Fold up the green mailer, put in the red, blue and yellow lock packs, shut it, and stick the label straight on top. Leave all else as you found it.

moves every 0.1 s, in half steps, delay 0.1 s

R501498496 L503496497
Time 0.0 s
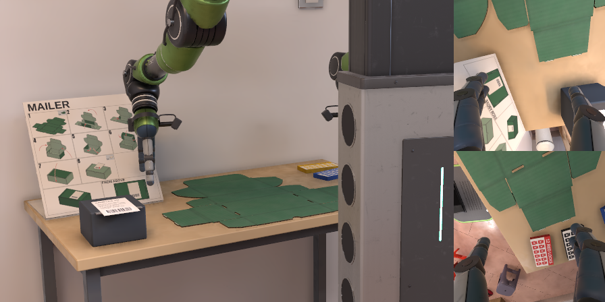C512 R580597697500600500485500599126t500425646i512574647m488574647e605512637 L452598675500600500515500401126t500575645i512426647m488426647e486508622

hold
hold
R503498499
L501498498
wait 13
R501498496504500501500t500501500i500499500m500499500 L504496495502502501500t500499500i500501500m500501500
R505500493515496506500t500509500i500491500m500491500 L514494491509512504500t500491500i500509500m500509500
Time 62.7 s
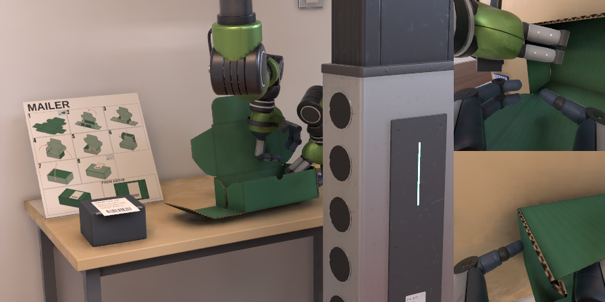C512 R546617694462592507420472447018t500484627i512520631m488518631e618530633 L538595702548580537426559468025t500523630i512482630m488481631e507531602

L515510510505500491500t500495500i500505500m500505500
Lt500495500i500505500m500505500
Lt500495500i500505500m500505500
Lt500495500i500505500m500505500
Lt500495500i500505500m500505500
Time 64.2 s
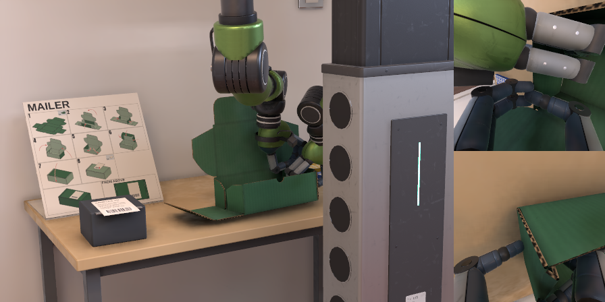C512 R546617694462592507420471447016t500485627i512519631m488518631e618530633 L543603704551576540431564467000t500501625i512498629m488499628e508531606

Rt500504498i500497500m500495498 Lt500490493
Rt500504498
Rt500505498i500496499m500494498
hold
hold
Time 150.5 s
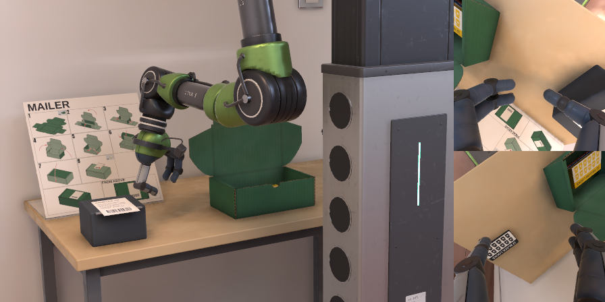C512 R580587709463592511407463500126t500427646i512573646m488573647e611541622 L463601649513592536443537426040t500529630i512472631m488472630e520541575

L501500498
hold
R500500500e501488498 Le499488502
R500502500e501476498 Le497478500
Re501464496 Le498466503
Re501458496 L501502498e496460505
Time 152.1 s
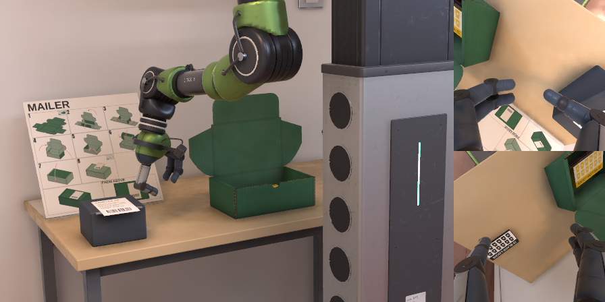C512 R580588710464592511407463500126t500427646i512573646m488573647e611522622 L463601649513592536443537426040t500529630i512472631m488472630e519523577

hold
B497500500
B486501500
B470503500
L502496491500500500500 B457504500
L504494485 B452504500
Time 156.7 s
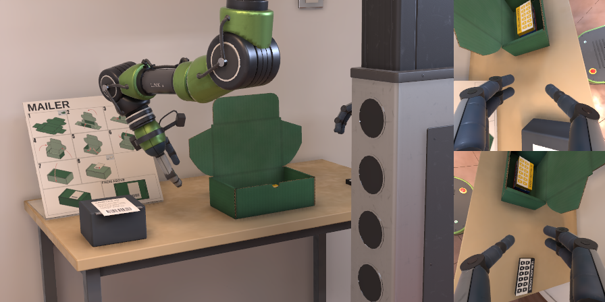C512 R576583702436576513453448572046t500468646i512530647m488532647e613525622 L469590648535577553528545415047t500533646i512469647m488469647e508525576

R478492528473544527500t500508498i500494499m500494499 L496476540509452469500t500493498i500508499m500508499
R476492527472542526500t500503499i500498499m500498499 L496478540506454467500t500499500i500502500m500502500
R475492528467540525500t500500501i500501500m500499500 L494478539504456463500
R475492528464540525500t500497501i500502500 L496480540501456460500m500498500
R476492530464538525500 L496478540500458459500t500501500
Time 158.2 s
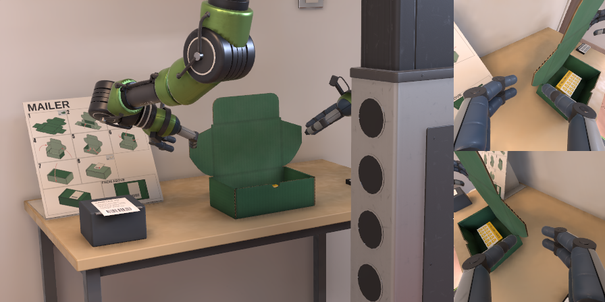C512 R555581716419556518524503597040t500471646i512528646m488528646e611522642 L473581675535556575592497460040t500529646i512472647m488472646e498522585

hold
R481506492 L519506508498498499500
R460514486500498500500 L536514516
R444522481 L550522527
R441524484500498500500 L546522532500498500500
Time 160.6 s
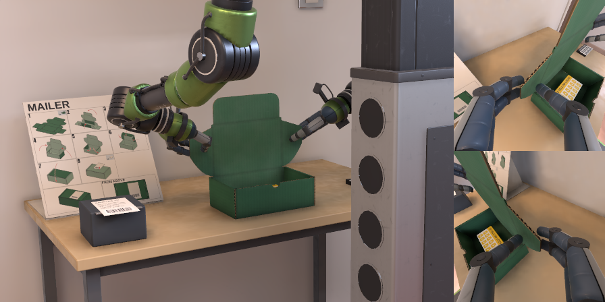C512 R544585714419556517523504597021t500482646i512520646m488519646e609522642 L481585681534556576592496461019t500518646i512484647m488482647e500523586

Rt500505500i500496500m500496500 Lt500495500i500506500m500505500
Rt500505500i500496500m500496500 Lt500495500i500506500m500506500
Rt500505500i500496500m500495500 Lt500495500i500506500m500506500
Rt500501500i500496500m500500501 Lt500499500i500506500m500501500
Rt500499500i500496501m500501500 Lt500495498i500504498m500505498
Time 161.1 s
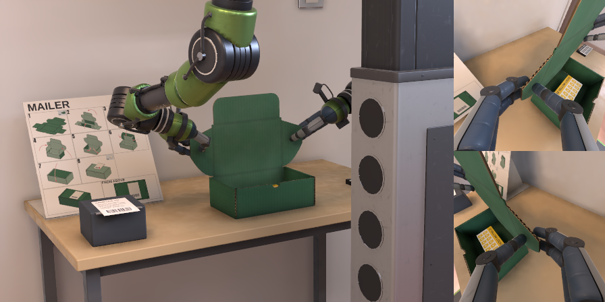C512 R544585714419556517522504597010t500488646i512514646m488515647e609522642 L481585681534556576592496461006t500513646i512492647m488486648e500523586

Ri500496500 Lt500486493i500510495m500513494
Ri500495500m500500499 Lt500477487i500515491m500520490
Ri500494500 Lt500476486i500516491m500521490
hold
Rt500502500i500500499m500499500 Lt500479488
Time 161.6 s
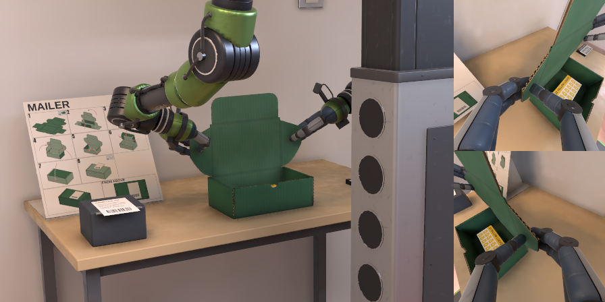C512 R544585714419556517523504597008t500486646i512508647m488516647e609522642 L481585681534556575592496461000t500508643i512496645m488489646e500523586

Rt500511495i500494496m500492497 Lt500479489
Rt500520490i500488493m500485494
Rt500521489i500485493m500483493
Ri500486493
Rt500519489i500484492m500483493
hold
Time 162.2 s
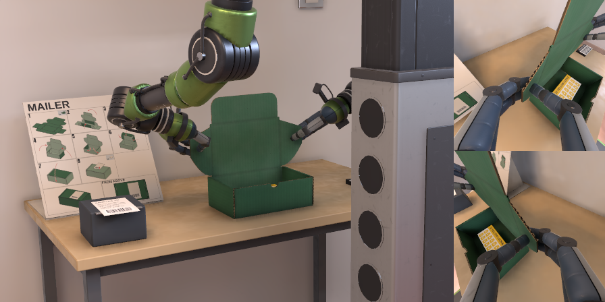C512 R544585713419556516522504597000t500492643i512505645m488512645e609522642 L481585681534556575592496461000t500508644i512496645m488489646e500523586

Rt500520489i500483492
hold
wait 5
R505498484501508498500 L510498487500490503500
R507498459507524498500 L528498468502474507500
R506498438506542492500 L548498459498458509500
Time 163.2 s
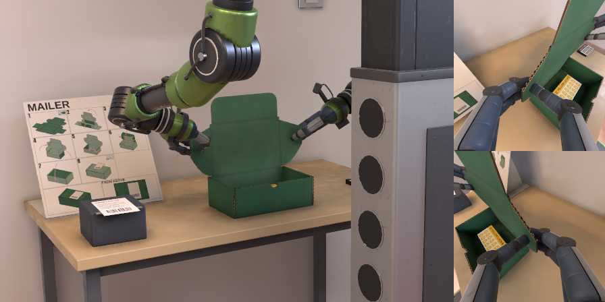C512 R544585713419556518524503597000t500492643i512504645m488512645e609522642 L481585680532556576593497463000t500508644i512496645m488489646e501523586

R496496425502554488500i500483490m500483492 L561496459493446509500
R482494427496562486500 L568494472488438506500t500481489i500517491m500519491
R467494435493564487500t500517491i500480489 L570494489486436502500t500482490i500519490m500518492
R461500446498560493500m500486494 L567500500494440501500i500521489m500515494
R463506450509548505500i500477488m500488495 L563506502509452505500i500523488m500512494
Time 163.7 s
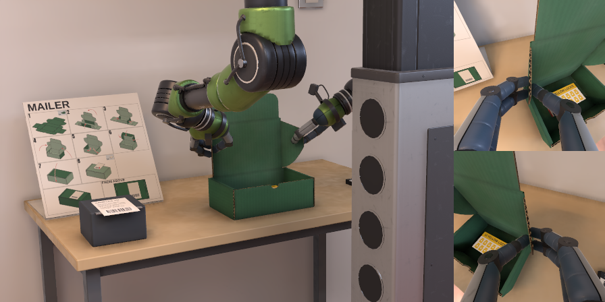C512 R543585701437563546559500581000t500494643i512507646m488508644e615525614 L492584675499562578600501501000t500507644i512492646m488494644e519525564

R475518452526532516500i500476487m500491496 L553518491527468511500
R492530453542516524500 L544530477542484518500t500480489i500521490m500509496
R505540455553506527500t500519489i500477489m500494498 L535542469551496526500
R512550459557500528500 L529550467556502529500
R512554463559498529500 L524556470557504531500
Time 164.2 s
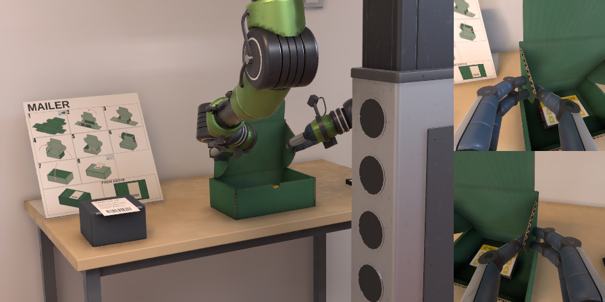C512 R540588693442542570574493567000t500493644i512512646m488506644e624522601 L499587672477541588597507522000t500507644i512488646m488494645e523522550

R509560469560496527500 L520560475557504531500t500480487i500524490m500514492
R507550478551498523500 L514550483547502527500
R503534490533498513500t500517490i500474488 L507534491531500519500
hold
Ri500470484
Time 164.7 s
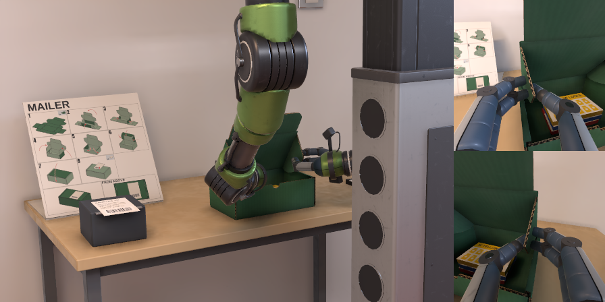C512 R543596689438506578577484562000t500494644i512512646m488507644e621524608 L502595668472506596595516526000t500506643i512488646m488494644e519524556

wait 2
Ri500471485
hold
Lt500485492i500518493m500511495
Lt500495497i500506498m500504498
Lt500501500i500499500m500499500
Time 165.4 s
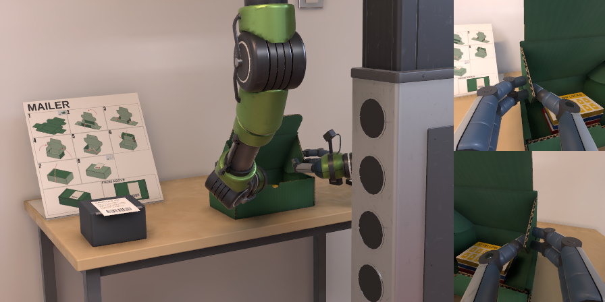C512 R543596689438505578577484562000t500494644i512511645m488507644e620524609 L502596668472504596595516527000t500506643i512488646m488494644e519524558

Lt500502500i500498500m500498500
Lt500503500i500498500m500497500
L503500502499502502500t500504500i500498500m500496500
Lt500515501i500490500m500486501
Lt500519501i500483499m500481501
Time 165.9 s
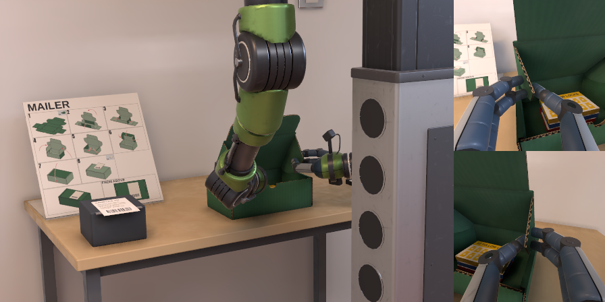C512 R543596689437505578576483563000t500493644i512509645m488507644e620524609 L502596668473505596595517526007t500510644i512482647m488490645e519524558

Rm500494497 Lt500517501i500483498m500484501
Li500487499m500489501
Li500497500m500494501
Li500504501m500498501
Ri500473485m500495498 Li500506501
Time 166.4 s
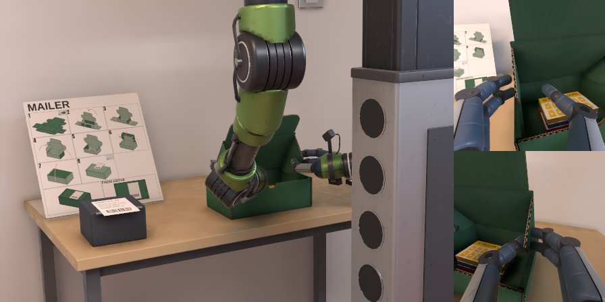C512 R543596689437505578576483563000t500493644i512509645m488506644e620524609 L502596668473505596595517525045t500530645i512464646m488471647e519524558

Lm500501500
L501500496i500503500
L504498485
L507498472
L512498456
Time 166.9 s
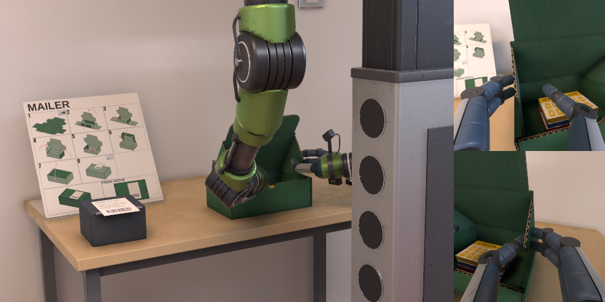C512 R543596689437505578576483563000t500493644i512509645m488506644e620524609 L503596668474505596595517525043t500530645i512469647m488470647e519524558

L514496444
L515496440
L512494443497500500500
L498486455480502509500
Ri500472485m500496499 L478474467461504520500
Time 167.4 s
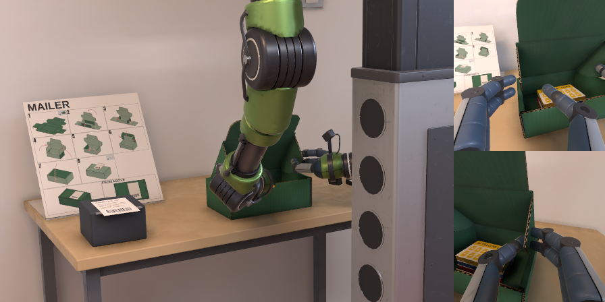C512 R543596689437505578576483563000t500493644i512509645m488506644e620524609 L505595658474506596595518525043t500530645i512470647m488470647e523522549

L460464476445504530500
L448460479437502534500
L445458479436500536500
L443458482434500537500
L446454488437504537500
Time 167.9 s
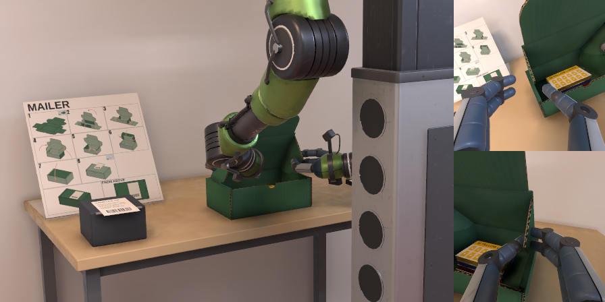C512 R543596689437505578576483563000t500492644i512508645m488506644e620524609 L499590652474533591591540512043t500530645i512470647m488470647e533517537

L453448495440512539500
L464436513453528539500
Ri500472484 L476426530466544537500
L488418544474556533500
L496414550478562531500
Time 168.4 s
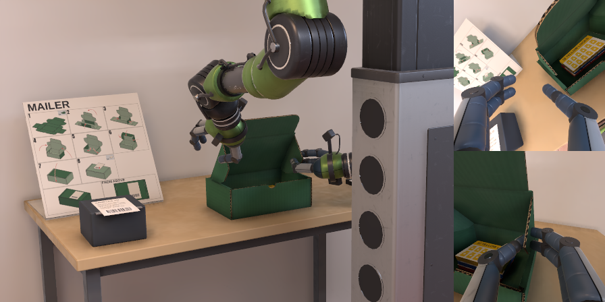C512 R542596689437505578576483563000t500492644i512508645m488506644e620524609 L491579652472556578576562482043t500530645i512470647m488470647e531517538

L499412553479566529500
L503414554480566528500
L522420559483562525500
L548430564485556522500
L586454569490540515500
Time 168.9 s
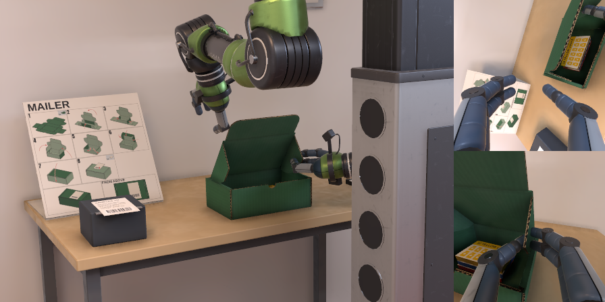C512 R542596689437505578576483563000t500492644i512508645m488506644e620524609 L491562663494564577546570445043t500530645i512470647m488470647e523523552

L619476569
L641494567
L645502559
Ri500471483m500497499 L608502541
L562502522
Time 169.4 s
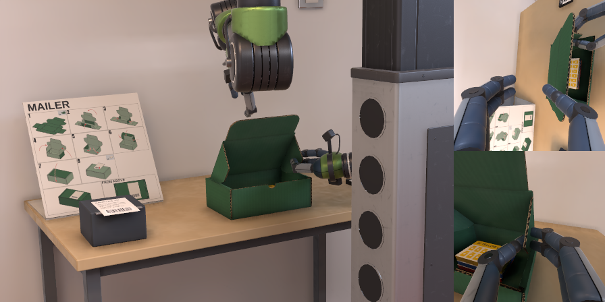C512 R542596689437505578576483563000t500492644i512508645m488506644e620524609 L513557677502567574531570436043t500530645i512470647m488470647e515524563

hold
hold
hold
hold
L498510483496500499500
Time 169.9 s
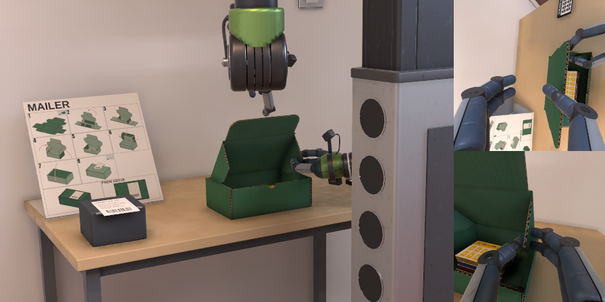C512 R542596689437505578576484563000t500492644i512508645m488506644e620524609 L521557680502567574531570436043t500530645i512470647m488470647e514525565

L497522469493500497500
L501530460493500497500
L506532461493500497500
L510536465
R500500497m500499499 L513540467t500503501
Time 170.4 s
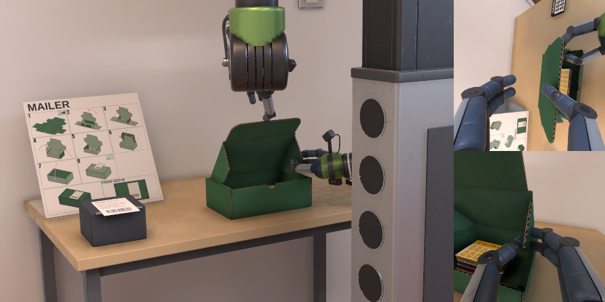C512 R543596689437505577576484563000t500492644i512508645m488506644e620524609 L521561675504570572532567433041t500529645i512470647m488470647e514524562

R500502497 L512548472
L510554475
R501504496501500498500 L507558485493500497500t500505501
L501560496483500492500
R502504497 L497562507474500487500t500506501
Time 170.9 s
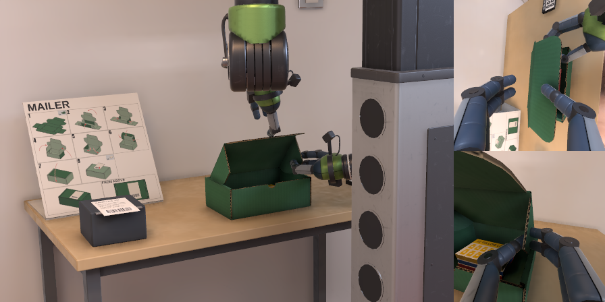C512 R542597689437505577576483563000t500491644i512507645m488506644e619524610 L523570670504571570533565432040t500528645i512470647m488470647e514524557

R501504498 L493560515470500486500t500507501
R501504498 L490556522470500486500t500508501
R500504497 L487548526470500486500
R501504496 L487538526474500487500t500506501
L488528521476500488500
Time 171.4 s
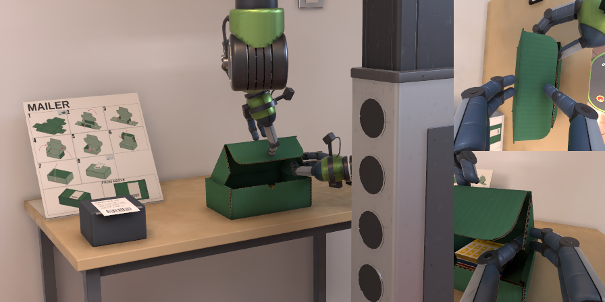C512 R543598688437505578576483563000t500491644i512507645m488506644e619524610 L522581672511582556538548421045t500532645i512470647m488470647e514525569

R501504496t500520489i500472483m500500501 L489522520472500488500t500501500i500501500m500501500
L489518520468500485500t500493499i500504499m500505499
L492512517476500488500t500490498i500506499m500507499
L495506509485500493500t500492499i500504500m500505499
Lt500493499i500502500m500505499
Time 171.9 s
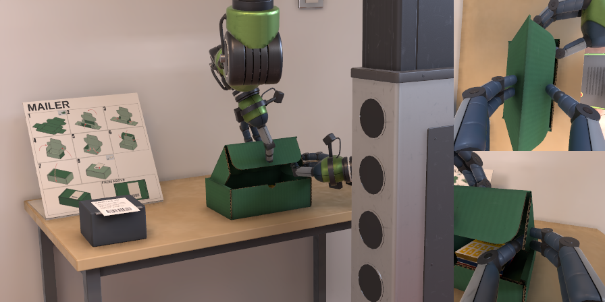C512 R543598688437505578576483563000t500491644i512507645m488507645e619524611 L520586676519590539542529414046t500534646i512473646m488471646e513524584

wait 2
Rt500515492i500478488m500499499
Rt500505498i500492497m500499500
Rt500499500i500501500m500501500
Rt500498500i500502500m500503500 Lm500503500
Rt500497500i500503500m500504500 Lt500495499
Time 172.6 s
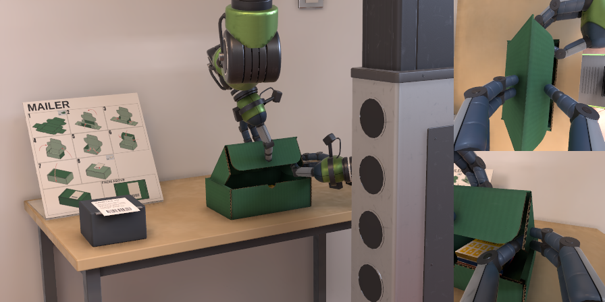C512 R543598688437505578576483563000t500490645i512508645m488507645e619524611 L520586676520591537542526413043t500533645i512474646m488472646e512524586

Rt500496500i500503500m500505501 Lt500496499
Rt500487500i500514500m500514501
Rt500486501i500515501m500515501 Li500499500
Ri500512501m500513501 Lm500502500
Ri500506501 Lm500503500
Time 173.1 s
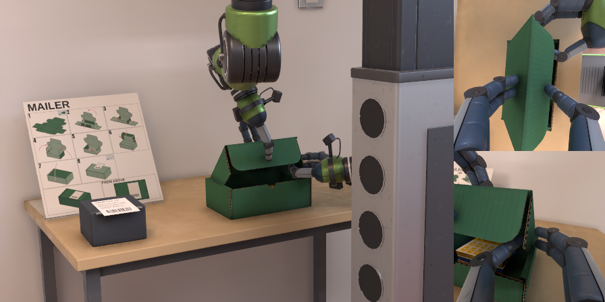C512 R543598688437505577576483563022t500479645i512520645m488518646e619524610 L520586676520591537542526413043t500533645i512474646m488472646e512524586

Rt500497500
Lt500495500i500501500m500504500
Rm500501500
hold
R502500497
R509498489 Lt500497499m500503500
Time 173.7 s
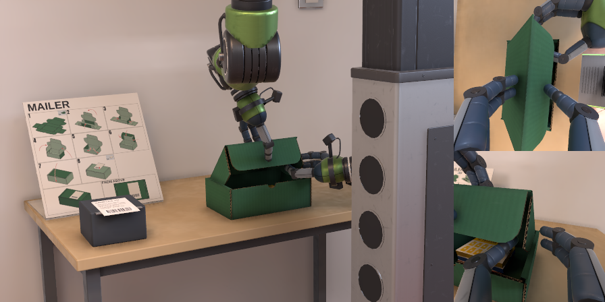C512 R543598688437505577576483563035t500473645i512525646m488526646e619524610 L520586676520591537542526413042t500532645i512474646m488471646e512524586

R517498478 Lt500498499i500499500m500502500
R527496466 Lm500501500
R534496458 Lt500498500
R536496455 Lt500496500i500501500m500503500
R537496457503498500500 Lt500495500m500504500
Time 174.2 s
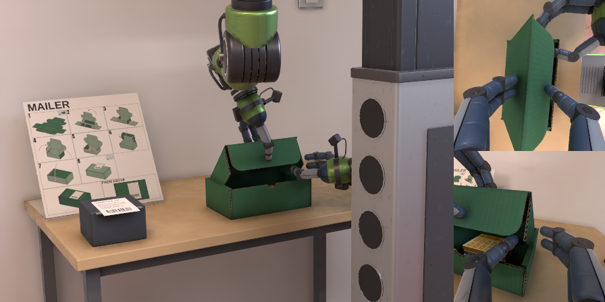C512 R546598684437505577576483563035t500473645i512525646m488526646e621523606 L520586676520591537542526413044t500533645i512473646m488471646e512524586

R534492476510486490500 Li500502500m500505500
R537490499519474479500 Lt500495499
R539488518526462467500
R542492528530456462500 Lt500497500i500501500m500503500
R545492531530454460500 Lt500498500i500499500
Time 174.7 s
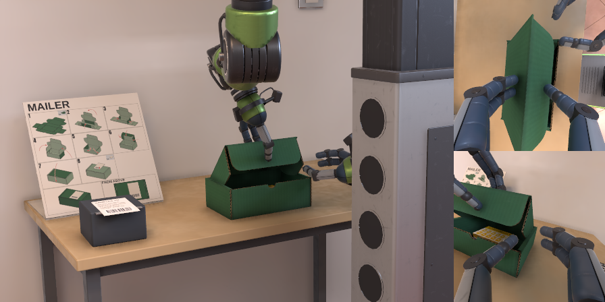C512 R553596680429505570566471569036t500473645i512525646m488526646e619522599 L520586676520591537542526413042t500532645i512474646m488471646e512524586

R545492531532454459500 Lm500502500
R545490531532452459500 Lt500498500
R543488532532454459500 Li500499500
R533490523523464467500
R519492515
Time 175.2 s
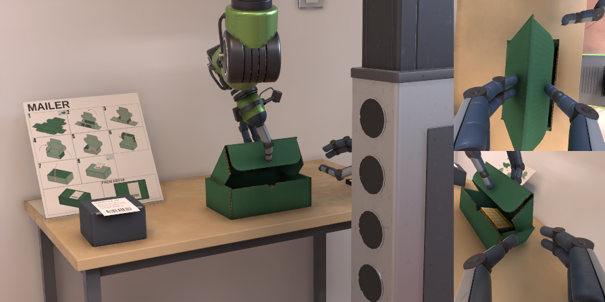C512 R562595685412514546531441575036t500473645i512525646m488526646e612524605 L520586676520591537542526413044t500533646i512473646m488471646e512524586

R506496505506490492500
Lt500497499
Li500501500
hold
L501506496503500502500t500496500m500504500
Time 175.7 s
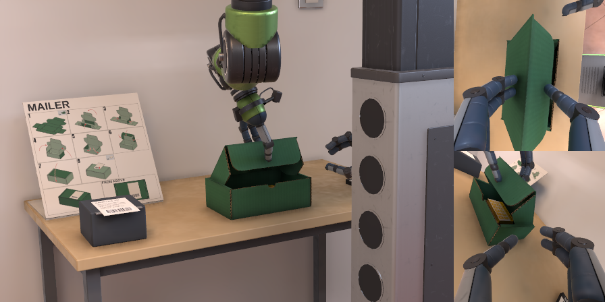C512 R564594687410518539518434573036t500473645i512525646m488526646e612524607 L520586676520591537542526413044t500533645i512473646m488471646e512524586

L503516490515500507500i500502500
L508524483524500512500
L508532481532500515500i500501500m500503500
L509534479533500516500t500497500i500499500m500502500
L508536481533500516500t500498500
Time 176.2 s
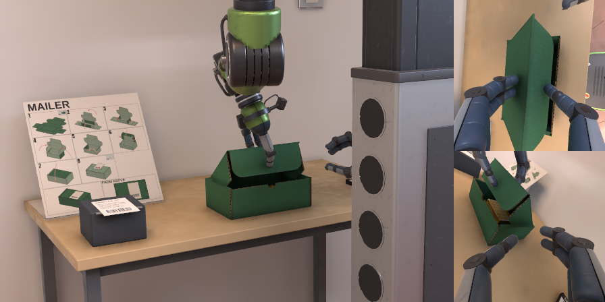C512 R564594687410518539518434573036t500473645i512525646m488526646e612524607 L521589675515587547540538417042t500532646i512474646m488471647e513524579

L508536483533500516500t500499500i500498500m500501500
L507536485535500517500
L506532487532500515500
Lm500504499
L502510494t500497499i500501500m500506499
